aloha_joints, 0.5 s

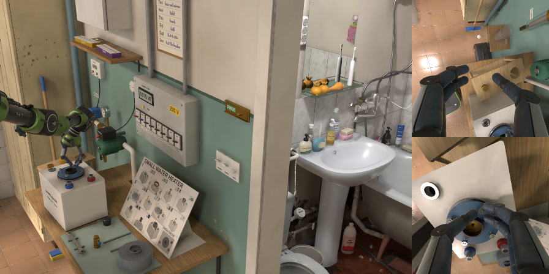R joints -29 52 28 32 -104 54, 587 124 242, 0 0 -100, 91 -41 0, 10, tips 0 -14 145, 12 13 146, -12 13 146. L joints 33 6 111 37 -75 121, 550 439 322, 31 14 -94, 87 -44 22, 42, tips 0 30 146, 12 -28 146, -12 -29 147. Torso joints 841. Base. Camera -408 -1610 1207, 68 62 -40, 67 -74 1
[0.573, 0.105, 1.941, 0.642, -1.316, 2.107, 0.33, 0.000, 0.030, 0.146, 0.012, -0.028, 0.146, -0.012, -0.029, 0.147, -0.505, 0.909, 0.488, 0.558, -1.820, 0.943, 0.08, 0.000, -0.014, 0.145, 0.012, 0.013, 0.146, -0.012, 0.013, 0.146, 0.841, 0.000, 0.000, 0.000]

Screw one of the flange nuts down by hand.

[0.572, 0.105, 1.941, 0.641, -1.315, 2.107, 0.33, 0.000, 0.030, 0.145, 0.012, -0.029, 0.146, -0.012, -0.029, 0.147, -0.488, 0.790, 0.702, 0.661, -1.724, 1.257, 0.02, 0.000, -0.010, 0.145, 0.012, 0.011, 0.146, -0.012, 0.006, 0.146, 0.841, 0.000, 0.000, 0.000]
